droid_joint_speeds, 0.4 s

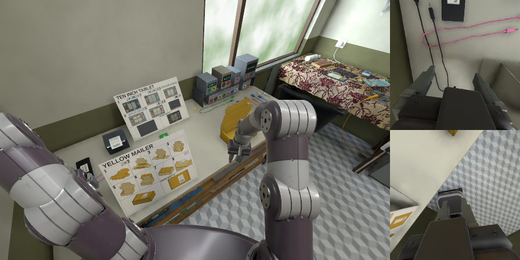R joints -5 47 -12 110 3 34 4, 476 -143 126, -1 2 -100, -1 -100 -2, 30. L joints 60 28 14 111 6 22 -33, 261 516 124, 8 6 -99, 54 -84 -1, 94. Torso joints 673. Base. Camera 22 10 790, 69 7 -72, 10 -100 0

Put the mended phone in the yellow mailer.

[0.00, 0.00, 0.00, 0.00, 0.00, 0.00, 0.00, 0.68, -0.10, 0.62, -0.07, -0.71, 0.23, -0.06, 0.04, 0.00, 0.000, 0.000, 0.000, 0.000]
